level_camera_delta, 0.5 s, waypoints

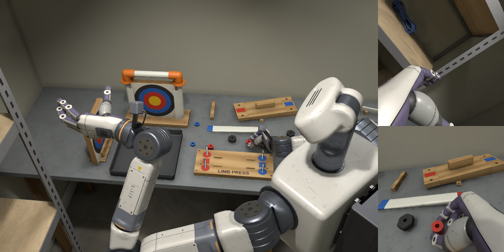R 210 1254 1185, -66 71 26, 37 0 93, 11, tips 15 27 124, 15 63 126, 6 43 74, -10 40 66, -22 39 60. L -281 611 744, -40 -9 91, 91 0 40, 96, tips 15 12 123, 21 -106 124, 4 -106 125, -13 -107 122, -28 -104 102. Base. Camera 2091, -3 70 72, 100 4 0

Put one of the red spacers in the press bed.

R480464485500500500489t501512497i501488496m500500495r500500495l501501497 L500500500 B500500500
